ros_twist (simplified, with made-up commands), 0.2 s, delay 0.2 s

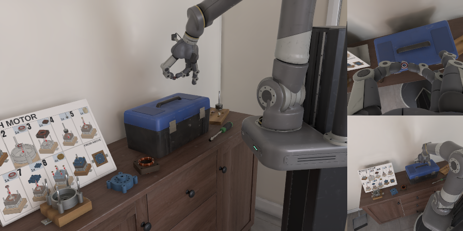R 379 -332 316, 34 -37 -86, -85 -52 -11, 14, tips 0 -21 158, 30 94 177, 0 16 160, -30 94 177. Base. Camera 473 915 555, -7 -95 -31, -100 8 -3

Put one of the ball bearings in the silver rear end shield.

twist: {linear: {x: 0.170, y: 0.201, z: 0.000}, angular: {x: 0.16, y: -0.13, z: 0.16}}
gripper: {position: 0.000}
thumb: {thumb_x: 0.000, thumb_y: 0.000, thumb_z: 0.000}
index: {index_x: 0.000, index_y: 0.000, index_z: 0.000}
middle: {middle_x: 0.000, middle_y: 0.000, middle_z: 0.000}
ring: {ring_x: 0.000, ring_y: 0.000, ring_z: 0.000}
cmd_vel: {linear: {x: 0.000, y: 0.000}, angular: {z: 0.00}}
